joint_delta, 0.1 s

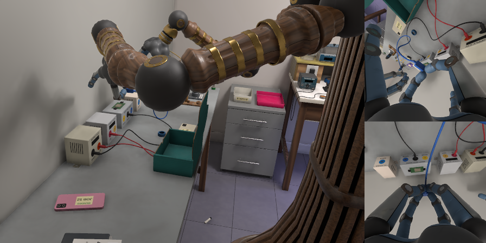R joints 64 40 -72 120 35 -92 -12, 721 -292 1057, 55 10 -83, 61 63 48, 11, tips 0 -8 178, 10 1 179, 0 22 179, -19 -2 177. L joints 35 70 -86 95 90 -65 -36, 705 -46 1063, 0 -58 -81, 2 81 -58, 2, tips 0 12 163, 132 0 168, 0 -9 160, -133 0 168. Torso joints 442. Base. Camera 328 1040 1465, 13 -90 -42, -98 -17 5

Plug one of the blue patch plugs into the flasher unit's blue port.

R551504497480526532438489t500508495i486499492m499486493r509502495 L446504501477481527500498t500496497i499500500m500502499r501500501 B500500500
